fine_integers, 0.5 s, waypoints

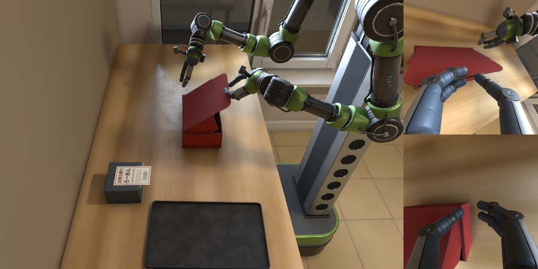R 560 -146 121, 31 22 -92, 1 -97 -23, 24, tips 0 -21 146, 12 20 146, -12 20 147. L 392 15 209, 63 -47 -61, -35 -88 32, 13, tips 0 15 146, 12 -15 146, -12 -14 147. Base. Camera 568 948 928, -6 -69 -72, -100 5 3
55961,-14602,12069,-28768,436,-4646,2371,0,-2099,14553,1152,1964,14613,-1151,1998,14684,39245,1541,20946,24627,-2726,10495,1260,0,1526,14562,1152,-1474,14650,-1152,-1415,14670,0,0,0

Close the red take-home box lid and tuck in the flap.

60680,-2873,8797,-28600,322,-1883,2379,0,-2044,14554,1151,1997,14623,-1151,1987,14689,39365,1566,20831,24643,-2714,10503,1145,0,1383,14525,1151,-1457,14640,-1151,-1421,14677,-3,3,-1
